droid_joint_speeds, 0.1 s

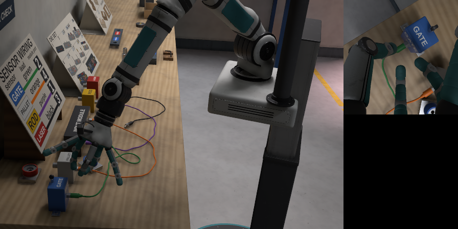R joints -50 42 102 66 9 54, 459 538 124, 22 49 -84, 44 -82 -36, 36, tips 0 -23 147, 113 -37 129, 20 24 148, -13 18 147, -112 -37 129. Torso joints 790. Base. Camera -67 1551 902, 23 -86 -46, -96 -29 7

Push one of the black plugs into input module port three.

[0.40, -0.43, 0.46, -0.10, 0.44, -0.49, 0.80, 0.000, 0.000, 0.000, 0.000, 0.000, 0.000, -0.029, -0.012, -0.001, 0.000, 0.000, 0.000, 0.000, 0.000, 0.000, 0.000, 0.000, 0.000, 0.00]
